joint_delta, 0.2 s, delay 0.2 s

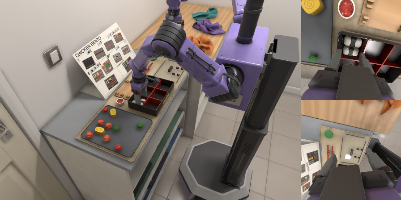R joints 159 39 25 109 110 84 -103, 465 -260 216, 0 0 -100, -93 -37 0, 94. L joints 142 17 19 112 -27 -48 51, 468 192 64, 0 0 -100, 0 -100 0, 57. Torso joints 739. Base. Camera 34 916 850, 34 -64 -69, -90 -43 -4

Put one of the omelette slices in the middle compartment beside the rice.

R498499501499500499500500 L527528470421587402553500 B500500500
